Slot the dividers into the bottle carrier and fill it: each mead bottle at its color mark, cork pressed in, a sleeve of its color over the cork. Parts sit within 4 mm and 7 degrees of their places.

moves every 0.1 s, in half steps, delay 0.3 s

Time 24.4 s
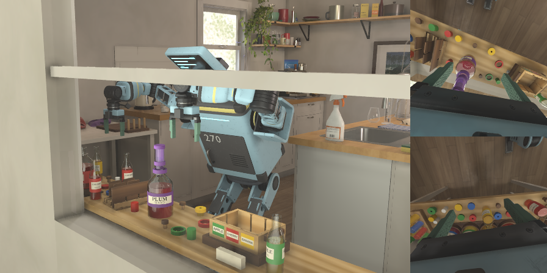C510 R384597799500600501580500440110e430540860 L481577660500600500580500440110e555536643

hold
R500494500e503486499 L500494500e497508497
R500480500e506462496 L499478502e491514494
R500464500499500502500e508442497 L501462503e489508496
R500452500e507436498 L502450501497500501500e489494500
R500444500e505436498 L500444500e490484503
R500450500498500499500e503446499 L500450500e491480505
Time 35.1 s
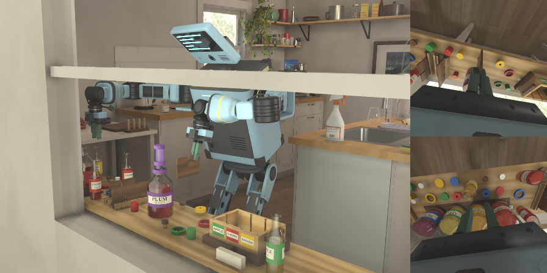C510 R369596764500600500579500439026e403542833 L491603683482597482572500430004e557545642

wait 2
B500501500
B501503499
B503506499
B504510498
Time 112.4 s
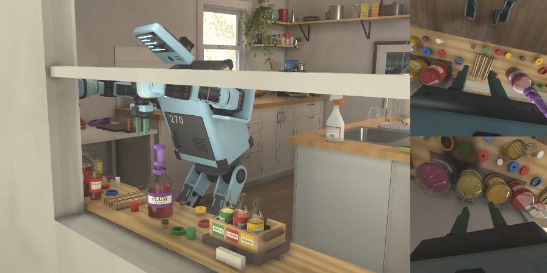C510 R325588766494598480597500474044e364539845 L429581716500600500569500427044e472525654

B500466500
B501467500
B501467500
B500468500
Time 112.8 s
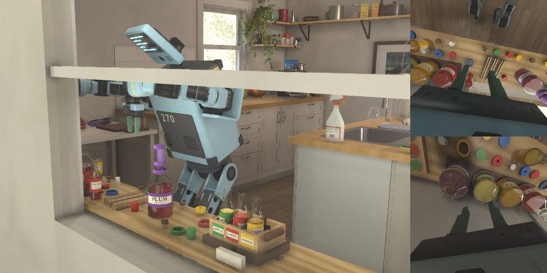C510 R315588776494598480597500474044e356539854 L419581726500600500569500427044e463525663

B500470500
B500471500
B500472501
B500474501
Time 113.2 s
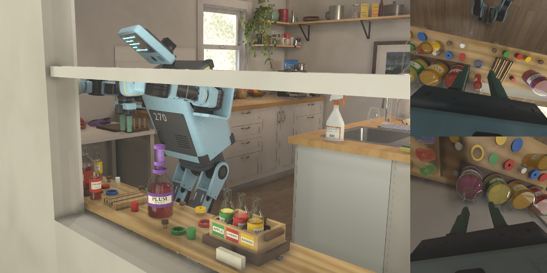C510 R304588787495598480597500474044e343539866 L408581737500600500569500427044e451525675

B501475500
B501476500
B500478500
B500479500
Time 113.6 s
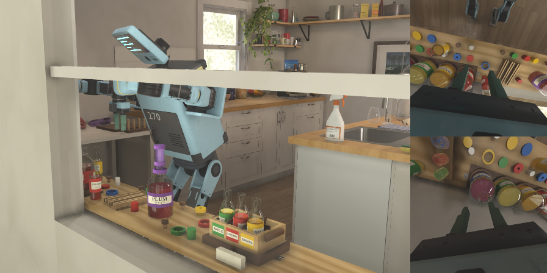C510 R296588794495598480597500474044e337539872 L401581744500600500569500428044e445525681

B500481500
B500482500
B500484500
B500485500
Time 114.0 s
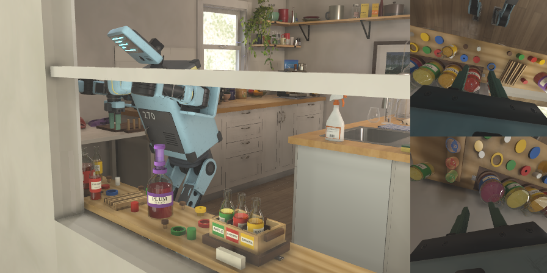C510 R289588801494598480597500474044e330539879 L394581751500600500569500428044e438525688

B500487500
B500489500
B500490500
B500492500
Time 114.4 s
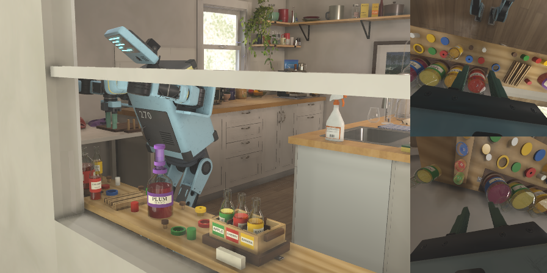C510 R284588806494598480597500474044e325539884 L389581756500600500569500428044e433525693

B500494500
B500495500
hold
B500498500
